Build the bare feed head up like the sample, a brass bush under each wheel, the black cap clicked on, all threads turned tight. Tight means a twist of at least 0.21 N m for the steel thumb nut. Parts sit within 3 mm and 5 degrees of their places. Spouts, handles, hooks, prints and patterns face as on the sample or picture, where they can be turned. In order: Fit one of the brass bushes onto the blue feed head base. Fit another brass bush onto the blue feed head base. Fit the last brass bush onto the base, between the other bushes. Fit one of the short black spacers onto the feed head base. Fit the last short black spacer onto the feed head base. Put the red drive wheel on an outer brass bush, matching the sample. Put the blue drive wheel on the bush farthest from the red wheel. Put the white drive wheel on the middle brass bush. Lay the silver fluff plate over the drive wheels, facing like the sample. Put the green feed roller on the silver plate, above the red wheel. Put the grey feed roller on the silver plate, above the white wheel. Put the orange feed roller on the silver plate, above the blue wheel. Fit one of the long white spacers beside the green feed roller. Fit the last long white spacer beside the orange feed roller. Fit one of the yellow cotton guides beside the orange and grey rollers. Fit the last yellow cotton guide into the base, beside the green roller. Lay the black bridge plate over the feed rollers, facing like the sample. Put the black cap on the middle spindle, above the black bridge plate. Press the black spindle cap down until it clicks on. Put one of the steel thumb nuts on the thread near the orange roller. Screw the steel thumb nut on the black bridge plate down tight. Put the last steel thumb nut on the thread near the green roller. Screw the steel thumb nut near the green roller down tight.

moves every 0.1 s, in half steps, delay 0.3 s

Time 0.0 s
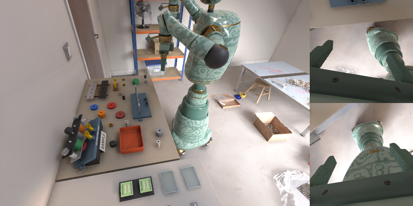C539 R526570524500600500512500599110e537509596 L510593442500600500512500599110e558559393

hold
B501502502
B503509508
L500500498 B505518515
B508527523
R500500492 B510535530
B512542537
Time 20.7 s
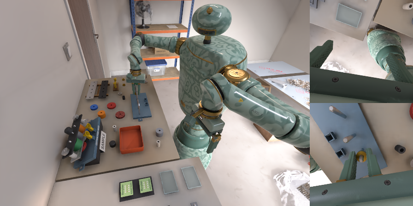C539 R469640442499598479400500506021e471581526 L540615335500600499467501594110e605582312

hold
hold
hold
hold
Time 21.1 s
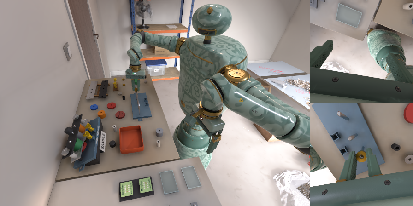C539 R469634442499598479400500506021e471578526 L540616335500600499467501594110e605582312

R500504500
R500510502
R502512502e500500500
R502512502
hold
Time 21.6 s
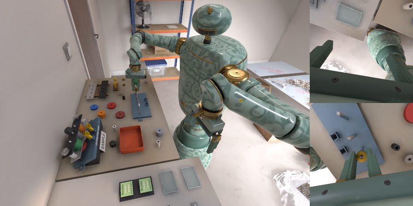C539 R469635442499598479400500506021e471579526 L540615335500600499467501594110e605582312

hold
hold
R500518500
R502536500
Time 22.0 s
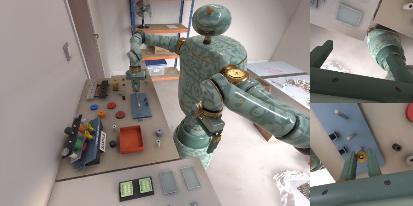C539 R469637442499598479400500506021e471579526 L540615335500600499467501594110e605582312

R502550500
R502554500
R502554502
R502548502
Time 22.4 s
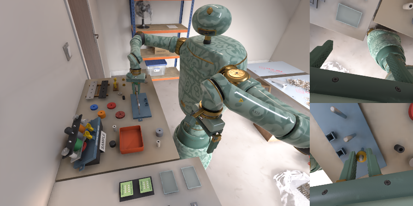C539 R469644442499598479400500506021e470583526 L540615335500600499467501594110e605582312

R502534502
R502522502
hold
hold
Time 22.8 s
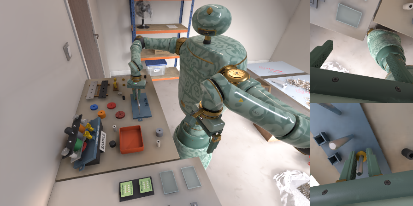C539 R469654442499598479400500506021e470589526 L540616335500600499467501594110e605582312

hold
R502494502
R502478502
R500462500
R500456500
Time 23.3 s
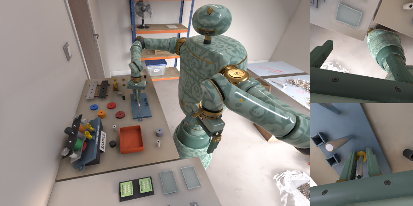C539 R469654442499598479400500506021e470589526 L541616335500600499467501594110e605582312

R500456500
R500458500
R500458500
R500458500
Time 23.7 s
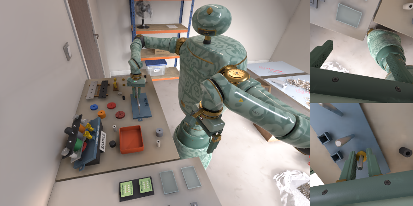C539 R469646442499598479400500506021e470584526 L541615335500600499467501594110e605582312

R500460500
R500466500
R500480500
hold
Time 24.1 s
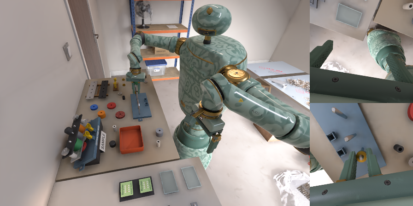C539 R469638442499598479400500506021e471579526 L540615335500600499467501594110e605582312

hold
hold
hold
R502504500
